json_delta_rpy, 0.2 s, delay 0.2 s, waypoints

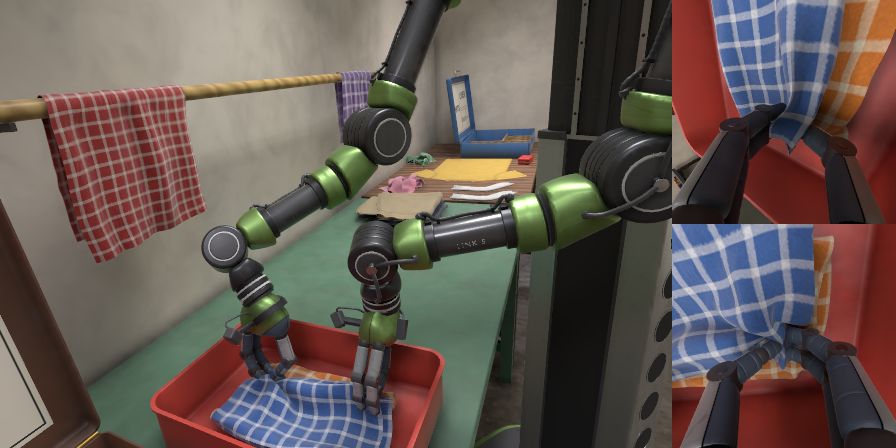R 550 -175 39, 8 3 -100, 55 -83 2, 1, tips 0 -10 144, 12 9 146, -12 7 146. L 442 -15 45, 43 29 -85, -71 -48 -52, 0, tips 0 10 146, 12 -4 147, -12 -6 148. Base. Camera 695 432 521, -42 -84 -33, -87 48 -10

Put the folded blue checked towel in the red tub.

{"right": {"position": {"x": -9.3, "y": -5.3, "z": -2.6}, "rotation": {"roll": 0.4, "pitch": -0.4, "yaw": -0.1}, "grip": 0.00, "thumb": {"thumb_x": 0.0, "thumb_y": 27.8, "thumb_z": -17.3}, "index": {"index_x": 0.0, "index_y": -22.5, "index_z": -12.3}, "middle": {"middle_x": 0.0, "middle_y": -21.5, "middle_z": -12.1}}, "left": {"position": {"x": 1.6, "y": 0.6, "z": -2.2}, "rotation": {"roll": -4.2, "pitch": 6.0, "yaw": -0.2}, "thumb": {"thumb_x": 0.0, "thumb_y": -18.5, "thumb_z": -8.8}, "index": {"index_x": 0.0, "index_y": 13.3, "index_z": -6.3}, "middle": {"middle_x": 0.0, "middle_y": 14.8, "middle_z": -7.4}}, "base": {"forward": 0.0, "left": 0.1, "turn_left": 0.0}}
